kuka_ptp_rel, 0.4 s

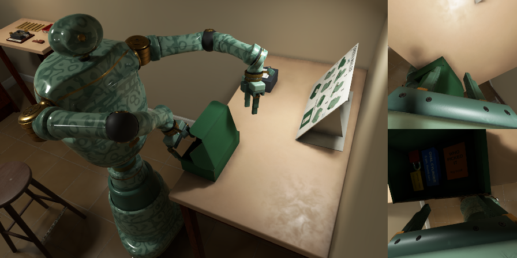R joints 105 -12 -124 107 -131 58 -69, 326 117 64, 24 24 -94, 13 -97 -22, 110. L joints 82 55 -70 85 128 -109 115, 526 323 199, 5 -24 -97, 77 -61 19, 56. Torso joints 382. Base. Camera 911 -503 983, -47 55 -69, 83 55 -12

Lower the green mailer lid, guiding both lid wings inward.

R: PTP_REL {A1 -3.83, A2 -0.89, A3 0.14, A4 -3.71, A5 -1.30, A6 1.22, A7 -4.99}
L: PTP_REL {A1 0.12, A2 0.08, A3 0.01, A4 0.13, A5 0.12, A6 -0.10, A7 0.12}
SET_torso({t1 -0.8})
